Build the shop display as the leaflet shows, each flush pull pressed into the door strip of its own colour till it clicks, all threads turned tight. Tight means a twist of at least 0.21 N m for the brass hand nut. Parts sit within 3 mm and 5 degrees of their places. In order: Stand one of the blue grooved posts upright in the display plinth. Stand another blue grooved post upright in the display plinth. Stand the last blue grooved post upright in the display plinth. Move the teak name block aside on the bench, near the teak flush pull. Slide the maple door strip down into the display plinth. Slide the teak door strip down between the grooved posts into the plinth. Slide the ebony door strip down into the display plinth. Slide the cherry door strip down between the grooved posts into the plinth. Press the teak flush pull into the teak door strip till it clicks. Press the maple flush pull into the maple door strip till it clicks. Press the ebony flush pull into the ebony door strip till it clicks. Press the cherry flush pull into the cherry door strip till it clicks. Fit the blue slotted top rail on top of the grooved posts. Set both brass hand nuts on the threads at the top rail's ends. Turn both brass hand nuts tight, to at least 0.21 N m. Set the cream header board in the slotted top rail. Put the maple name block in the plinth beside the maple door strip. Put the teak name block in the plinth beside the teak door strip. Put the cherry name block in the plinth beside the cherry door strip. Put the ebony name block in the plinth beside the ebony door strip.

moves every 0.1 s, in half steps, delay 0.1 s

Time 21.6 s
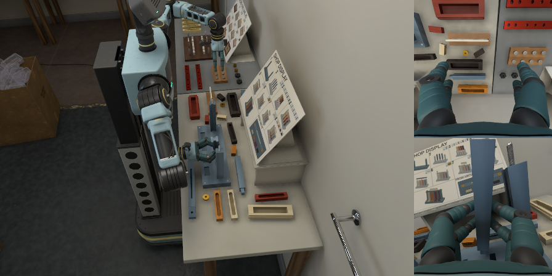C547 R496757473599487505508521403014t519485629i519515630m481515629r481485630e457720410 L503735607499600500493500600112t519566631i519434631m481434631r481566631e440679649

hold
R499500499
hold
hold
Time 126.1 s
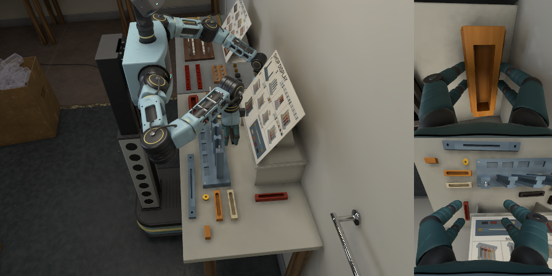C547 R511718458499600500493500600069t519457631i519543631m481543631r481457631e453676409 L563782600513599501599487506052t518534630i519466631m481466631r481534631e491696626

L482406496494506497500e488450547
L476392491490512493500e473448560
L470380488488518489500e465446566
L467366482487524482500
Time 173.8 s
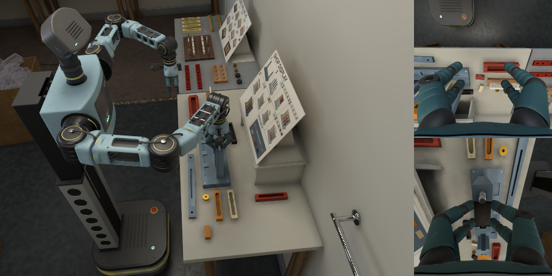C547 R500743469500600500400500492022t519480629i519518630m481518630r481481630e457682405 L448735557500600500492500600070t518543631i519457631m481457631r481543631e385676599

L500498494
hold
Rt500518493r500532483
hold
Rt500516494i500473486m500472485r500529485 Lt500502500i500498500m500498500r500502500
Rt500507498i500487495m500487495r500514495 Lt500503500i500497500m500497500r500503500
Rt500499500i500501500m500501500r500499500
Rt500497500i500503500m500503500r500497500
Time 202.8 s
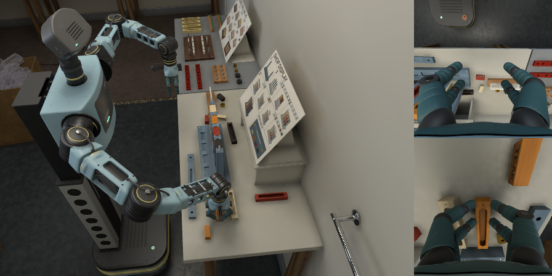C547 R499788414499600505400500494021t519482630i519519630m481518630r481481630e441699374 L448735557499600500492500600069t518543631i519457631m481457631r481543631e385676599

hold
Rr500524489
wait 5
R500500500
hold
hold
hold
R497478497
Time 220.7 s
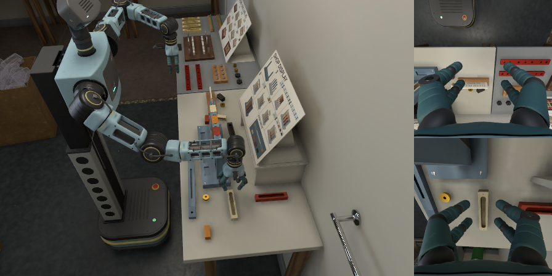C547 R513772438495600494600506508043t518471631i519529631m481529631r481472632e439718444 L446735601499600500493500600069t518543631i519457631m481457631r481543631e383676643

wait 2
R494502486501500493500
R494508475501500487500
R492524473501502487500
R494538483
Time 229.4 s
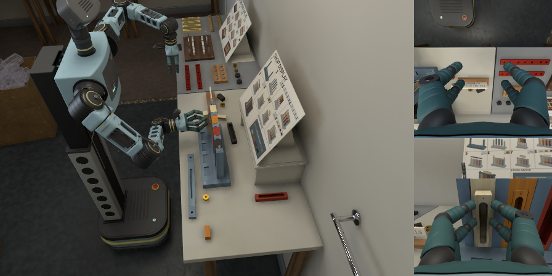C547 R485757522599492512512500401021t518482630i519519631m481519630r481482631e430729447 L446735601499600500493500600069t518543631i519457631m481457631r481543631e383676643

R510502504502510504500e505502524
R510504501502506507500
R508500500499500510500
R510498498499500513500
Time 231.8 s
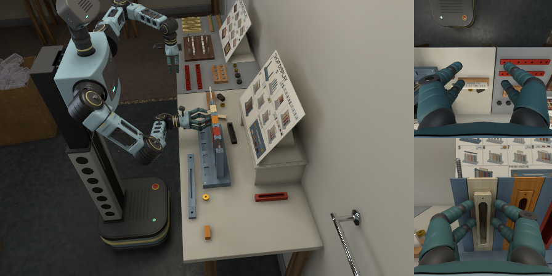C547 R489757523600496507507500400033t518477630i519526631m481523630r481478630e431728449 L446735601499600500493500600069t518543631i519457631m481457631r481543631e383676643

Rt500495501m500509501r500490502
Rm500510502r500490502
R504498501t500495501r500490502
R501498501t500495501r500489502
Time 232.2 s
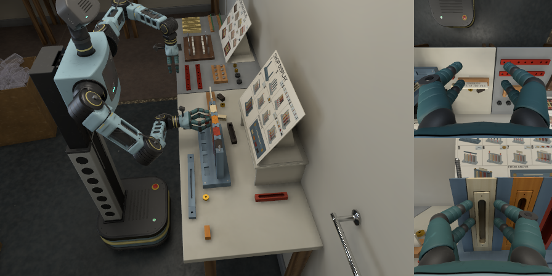C547 R489757522600496507507500400035t518475631i519526631m481529631r481476630e431728449 L446735601499600500493500600069t518543631i519457631m481457631r481543631e383676643

R496498502m500504501
R484500502m500503501r500489502
R475502501t500495501m500501501r500489502
R472506501500498500500t500511500i500488500m500489500r500509501
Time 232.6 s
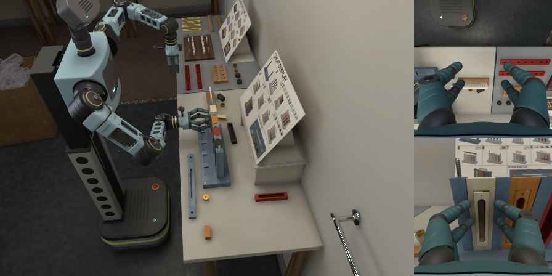C547 R487758523600496507507500400039t518471632i519526631m481532632r481469632e431729449 L447735601499600500493500600069t518543631i519457631m481457631r481543631e383676643

R479514496500498503500m500487499r500513499
R489518497500498506500t500514499i500488500m500486499r500515499
R498520496500500506500i500495500m500486500r500509499
R507516498500500506500t500506500i500495500m500494500r500507500
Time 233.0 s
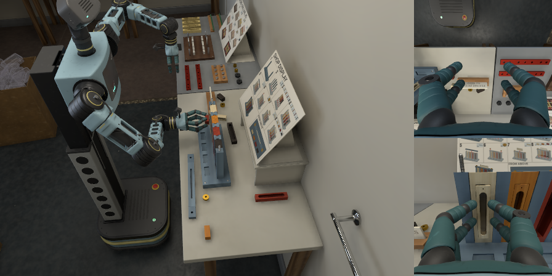C547 R485760523600498508508500400013t518485631i519514631m481518631r481482632e429730449 L446735601499600500493500600069t518543631i519457631m481457631r481543631e383676643

R517510500i500497500m500494500r500506500
R524504501t500507498i500489496m500489496r500511496
R527500501t500519490i500471483m500470483r500530483
R527498498t501500500i500501500m500499500r500501500
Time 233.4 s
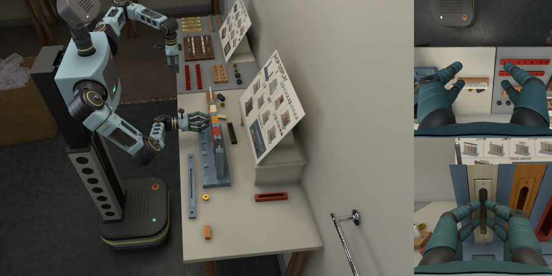C547 R489762523600500507507500400000t518493629i519505628m481506629r481494629e430729450 L446735601499600500493500600069t518543631i519457631m481457631r481543631e383676643

R525498499t500496502
R523498500t500495503i500507503m500507503r500494503
R528500499t500494503i500507503
R530500501t500492503i500508503m500508503r500492503
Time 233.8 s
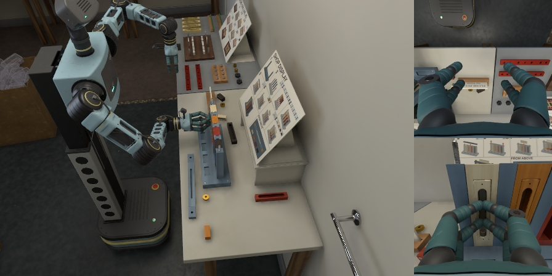C547 R490762523600500508508500400000t518494629i519506628m481506628r481494629e430729450 L445735601500600500493500600069t518543631i519457631m481457631r481543631e383676643

R528500499t500491504i500509504m500510504r500491504
Rt500489504i500511504m500511504r500489504
Rt500488505i500512505m500512505r500488505
Rt500487505i500513505m500514505r500487505
Rt500485505i500514505m500515505r500485505
R517500500t500476504i500524505m500525505r500476505
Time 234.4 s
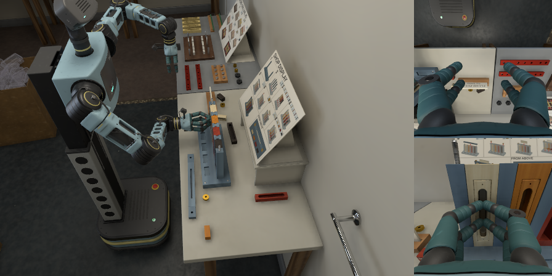C547 R490762523600500508508500400000t518494629i519506628m481506628r481494629e430729450 L445735601500600500493500600069t518543631i519457631m481457631r481543631e383676643

R497500497t500473504i500527505m500527505r500473505
R473500496t500474505i500526506
R450500497i500517504m500520504r500478504
R428494494502500507500t500506498i500488496m500489496r500511496
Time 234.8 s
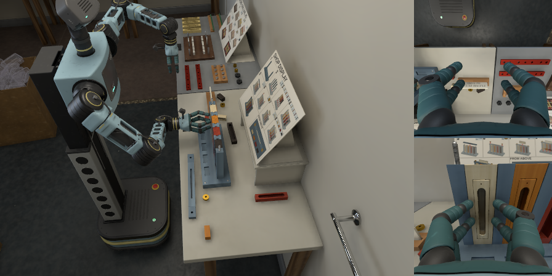C547 R487762523600500508508500400043t518470633i519529634m481530633r481471633e429730449 L447735601499600500493500600069t518543631i519457631m481457631r481543631e384676643

R412484485510502518500t500530488i500459481m500459481r500541481
R412468476521508539500t500543478i500445462m500444462r500557462
R423450465531514563500t500502501i500501501m500500501r500499501e488496449
R440432459536520581500t500502501i500496500m500493498r500507498
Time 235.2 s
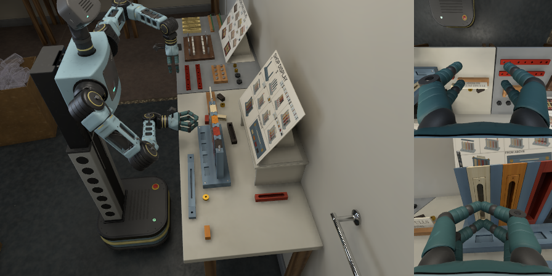C547 R472758519598520505503511401000t518492626i519502624m481505626r481495626e426731442 L446735601499600500493500600069t518543631i519457631m481457631r481543631e383676643

R452418454539526593500t500491505i500513507m500510505r500490505e515476461
R461408451537530594500t500495503i500511505m500509504r500491504e539458479
R466400448533536593500i500511504e562440493
R471402450526536586500m500505502r500495502e576416493
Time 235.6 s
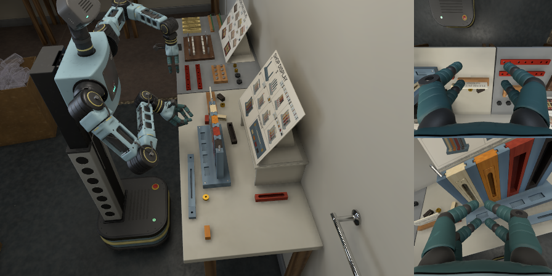C547 R465745511574568501476528407013t518485631i519513631m481514631r481486631e431725436 L446735601499600500493500600069t518543631i519457631m481457631r481543631e383676643

R476410452521536576500e577400486
R484424459517534563500e562406482
R491442469515530551500e538430484
R495462479511522535500e520460488
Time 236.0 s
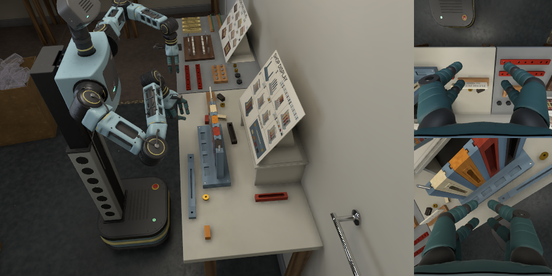C547 R461731504539592499446522419015t518484632i519516631m481516631r481485631e441710434 L446735601499600500493500600069t518543631i519457631m481457631r481543631e383676643

Re508480494
R497492494502506507500
hold
hold
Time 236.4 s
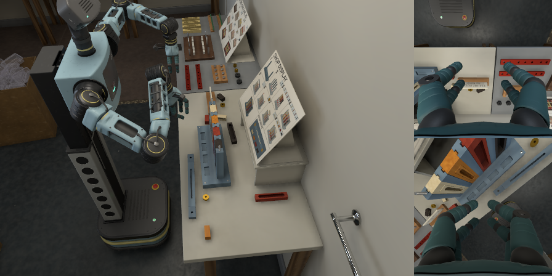C547 R461730503534594499442520421015t518484632i519516631m481516631r481485631e443707433 L446735601499600500493500600069t518543631i519457631m481457631r481543631e383676643

R497500497
hold
hold
R497500494
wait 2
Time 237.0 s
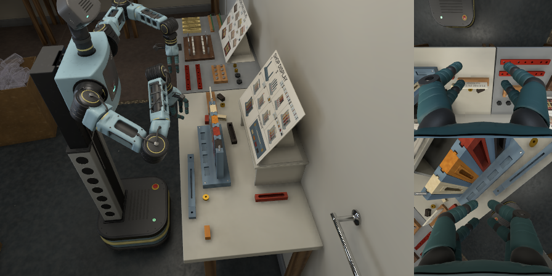C547 R461730503534594499442520421015t518484632i519516631m481516631r481485631e442707433 L446735601499600500493500600069t518543631i519457631m481457631r481543631e383676643

hold
hold
B503501500
B511504500
R500500500 B522508501
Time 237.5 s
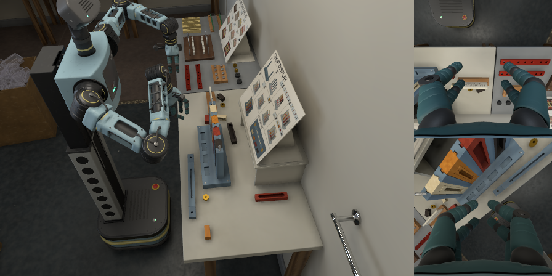C547 R462730503534594499442521421015t518484632i519516631m481516631r481485631e444707433 L447735601499600500493500600069t518543631i519457631m481457631r481543631e385676644

B534512501
B544515502
B550517502
B552518502
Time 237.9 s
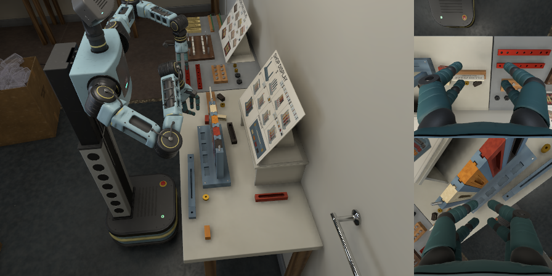C547 R479730511534594499442520421015t518484632i519516631m481516631r481485631e461707441 L464735609499600500492500600069t518543631i519457631m481457631r481543631e401676651

B552518501
B549516501
B543514501
B534512501
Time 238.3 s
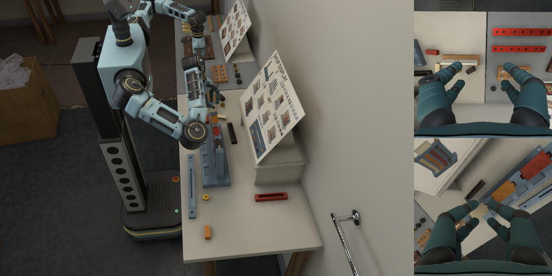C547 R499730520534594499442520421015t518484632i519516631m481516631r481485631e480707449 L483735618499600500492500600069t518543631i519457631m481457631r481543631e419676659

B523508501
hold
hold
hold
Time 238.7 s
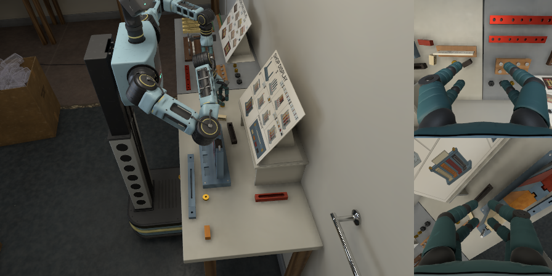C547 R505730523534594499442520421015t518484632i519516631m481516631r481485631e486707452 L489735620499600500492500600069t518543631i519457631m481457631r481543631e425676662

R509496505510496510500t500490500i500510500m500510500r500490500e503488491 B501500500
R530496521517492519500t500487500i500513500m500513500r500486500e505476486
R552504536508492530500i500512500m500512500e524458512
R555514544487490534500e544442550
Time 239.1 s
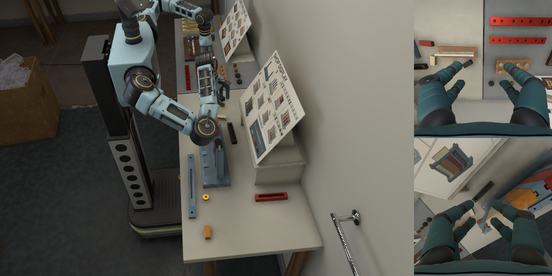C547 R508730525525597505443519420036t518473632i519526631m481526631r481474631e488704451 L489735620499600500492500600069t518543631i519457631m481457631r481543631e426676662

R548532546458484529500e557424594
R541552544440474520500e554416620
R529578528432464513500e538422617
R517596508439458511500e522440604
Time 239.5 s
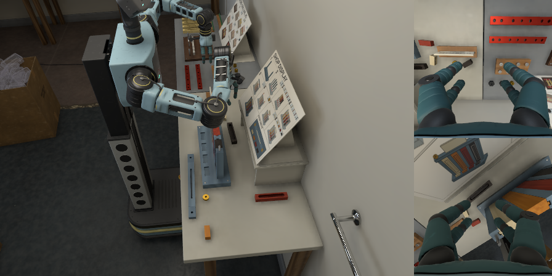C547 R515739533511597478454485413041t518471632i519529631m481529631r481471631e497691469 L489735620499600500492500600069t518543631i519457631m481457631r481543631e425676662

R504600490458464509500e510460568
R498594482476476510500e504478542
R494584480490490507500e499502521
R494578483500500506500e497518511
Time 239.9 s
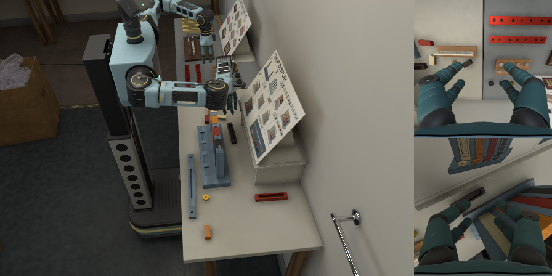C547 R516757530510591460470464412041t518471632i519529631m481529631r481471631e498687479 L489735620499600500492500600069t518543631i519457631m481457631r481543631e425676662

R497570486508514500500e494532489
R500564483515528493500e494534475
R501558482521538490500e494532463
R502552480522542488500
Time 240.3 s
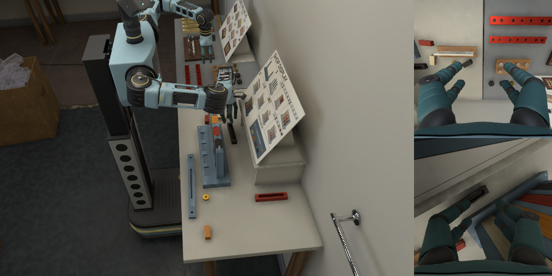C547 R516769528506594466455473415041t518471632i519529631m481529631r481471631e497692476 L489735620499600500492500600069t518543631i519457631m481457631r481543631e425676662

R501542482522542488500
R501530484521542490500
R501516487520542491500
R500506489521542492500
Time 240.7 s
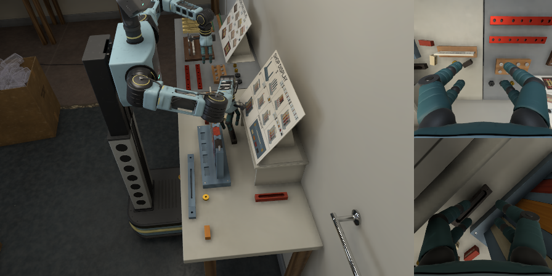C547 R517774526505597477433486427041t518471632i519529631m481529631r481471631e496696469 L489735620499600500492500600069t518543631i519457631m481457631r481543631e425676662

R500500489521542492500e489516456
R500500489520542494500e486518456
R500500489520542494500
R500498489520540494500
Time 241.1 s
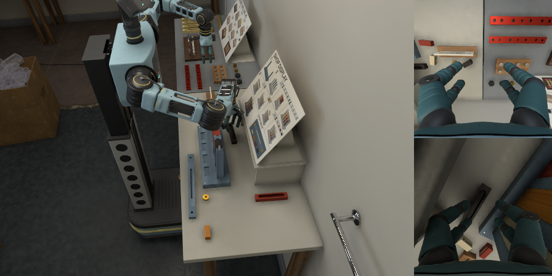C547 R517774524504599488417497445041t518471632i519529631m481529631r481471631e494698461 L489735620499600500492500600069t518543631i519457631m481457631r481543631e425676662

R498500487521540495500
R500498489521540495500
R500500489520540497500
R498500490518540495500
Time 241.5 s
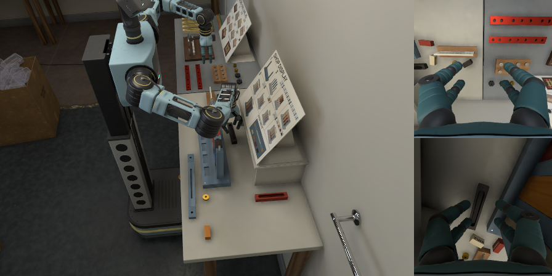C547 R517774523505600497407504464041t518471632i519529631m481529631r481471631e491700454 L489735620499600500492500600069t518543631i519457631m481457631r481543631e425676662

R498500490518540495500
R498498490517536494500
R498498493513526495500
hold
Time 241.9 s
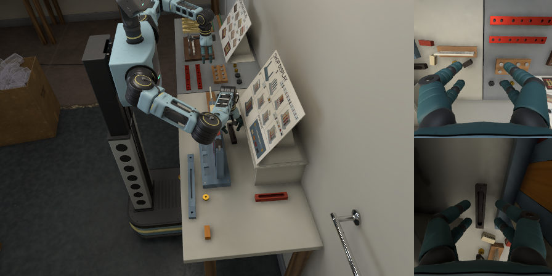C547 R517774522509599506402509485041t518471632i519529631m481529631r481471631e488701449 L489735620499600500492500600069t518543631i519457631m481457631r481543631e425676662

hold
hold
hold
hold
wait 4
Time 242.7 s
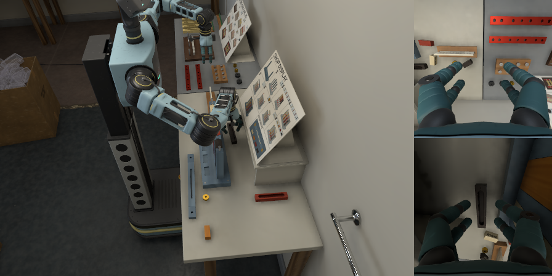C547 R517774522509599506401510487041t518471632i519529631m481529631r481471631e488701448 L489735620499600500492500600069t518543631i519457631m481457631r481543631e425676662

hold
R498506487500500492500t500501500i500499500m500498500r500502500
R498516479501500484500
R501536479500500489500
R504554487500500500500i500499500
R508562497500500508500
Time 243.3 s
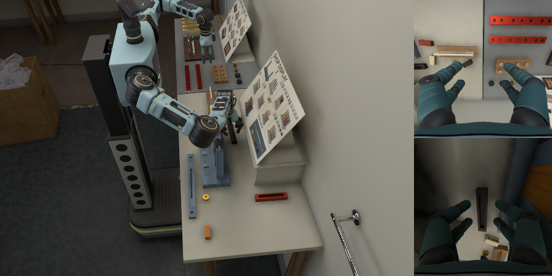C547 R518779519514599506402515487040t518472632i519528631m481527631r481472631e486703446 L489735620499600500492500600069t518543631i519457631m481457631r481543631e425676662

R508560500499500510500
R508544500499500507500
R504530498
R501514499501500501500
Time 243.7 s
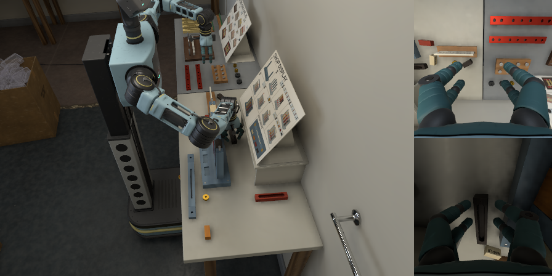C547 R519788520509599506401509487039t518472632i519528631m481527631r481473631e486707450 L489735620499600500492500600069t518543631i519457631m481457631r481543631e425676662

hold
hold
Rt500506500i500494500m500495500r500505500
R499500499i500489500
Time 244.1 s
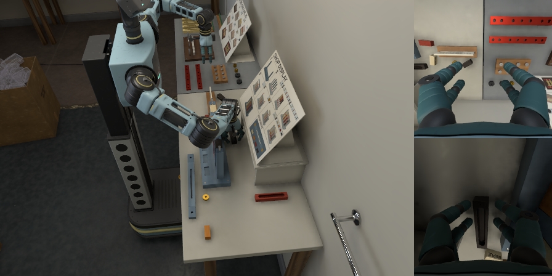C547 R519789520509599506401509487039t518472632i519528631m481527631r481473631e486707450 L489735620499600500492500600069t518543631i519457631m481457631r481543631e425676662

Rt500506500i500495500m500495500r500505500
Rt500506500i500494500m500495500r500506500
Rt500505500m500495500r500505500
Rt500502499i500498499m500499499r500502499
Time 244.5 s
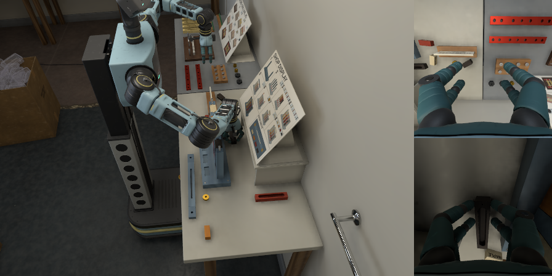C547 R520789520509599506401509487025t518480632i519521631m481521631r481478631e486707450 L489735620499600500492500600069t518543631i519457631m481457631r481543631e425676662

Rt500508497i500487495m500489496r500511496
Rt500515494i500476490m500479491r500521491
Rt500519491i500470485m500472487r500528487
hold
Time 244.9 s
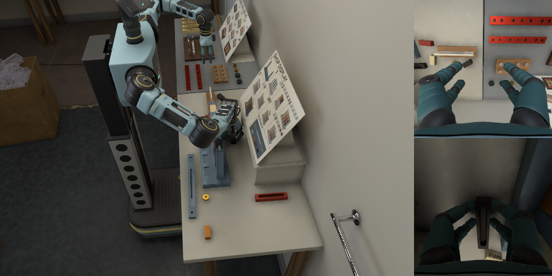C547 R519789520509599506401509487022t518481631i519519631m481519630r481481630e486707450 L489735620499600500492500600069t518543631i519457631m481457631r481543631e425676662

Rr500526488
Rt500517493
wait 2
R494478497500500497500
R489456497501500493500
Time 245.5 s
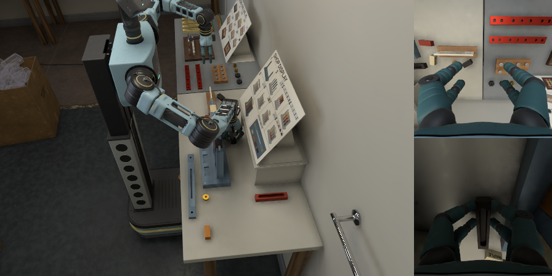C547 R519789520509599506401509487021t518482630i519519631m481519630r481482630e486707450 L489735620499600500492500600069t518543631i519457631m481457631r481543631e425676662

R486438497501500490500
R487432496501500487500e502468474
R489430497500500489500
R491430497501500490500
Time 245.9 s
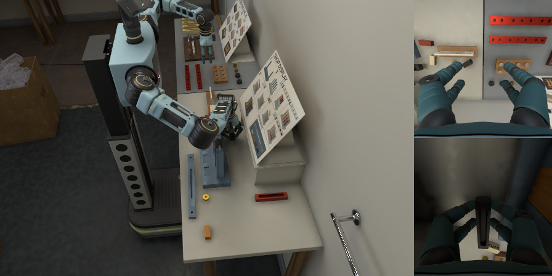C547 R518778519515599507402516487021t518482630i519519631m481519630r481482630e486702445 L489735620499600500492500600069t518543631i519457631m481457631r481543631e425676662

R494430500
R496430499
R499426501501498499500
R500426500
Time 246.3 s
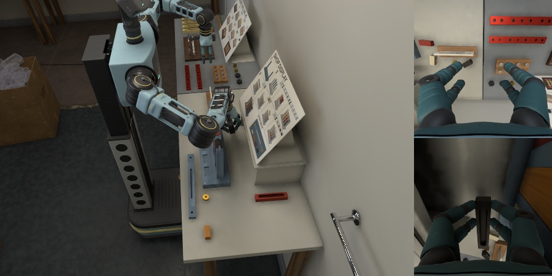C547 R517766519518598508403519487021t518482630i519519631m481519630r481482630e486697443 L489735620499600500492500600069t518543631i519457631m481457631r481543631e425676662

R504418501503498497500
R507412501503498491500
R513400501501502479500
R520394500498506462500
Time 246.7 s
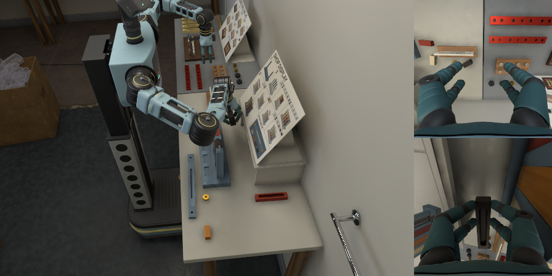C547 R518752520522597509404523487021t518482630i519519631m481519630r481482630e487691441 L489735620499600500492500600069t518543631i519457631m481457631r481543631e425676662

R525396497494514436500
R528408494492522412500
R521426490495528395500
R514440486499530388500
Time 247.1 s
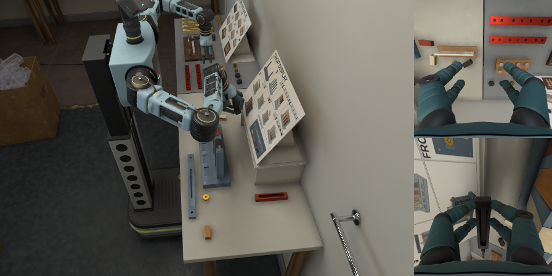C547 R524735519558582503419558493021t518482630i519519631m481519630r481482630e489687442 L489735620499600500492500600069t518543631i519457631m481457631r481543631e425676662

R500450480502526385500e521520548
R487456473505520385500e517532549
R468460470506510392500e486578517
R454464464506502401500e456608483
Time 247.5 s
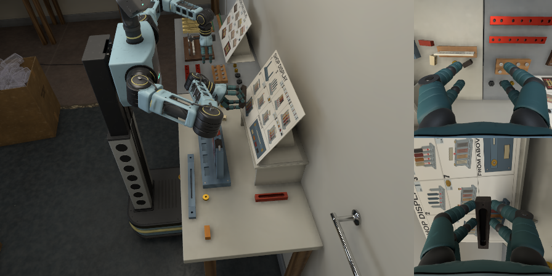C547 R525725515595529492471596503021t518482630i519519631m481519630r481482630e491693448 L489735620499600500492500600069t518543631i519457631m481457631r481543631e425676662

R437466453504492407500e431604451
R412470435499478405500e412570418
R388478426491466411500t500517494i500470485e393536392
R374498424483456428500e376508381
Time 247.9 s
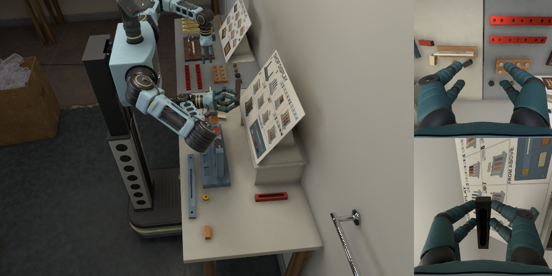C547 R515717507597475498525597506021t518482630i519519631m481519630r481482630e477707436 L489735620499600500492500600069t518543631i519457631m481457631r481543631e425676662

R372520425472458451500e366484383
R378546425460466475500e358466394
R388566426442480494500e361450411
R404586427421496507500e380438432
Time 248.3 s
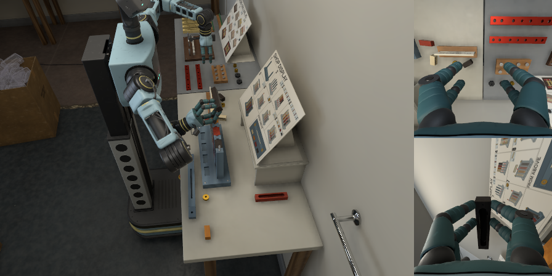C547 R494720494585453525549587499021t518482630i519519631m481519630r481482630e453702416 L489735620499600500492500600069t518543631i519457631m481457631r481543631e425676662

R422596428403510509500e407436452
R445598428393520505500
R463596429390526500500
R482588430388528493500
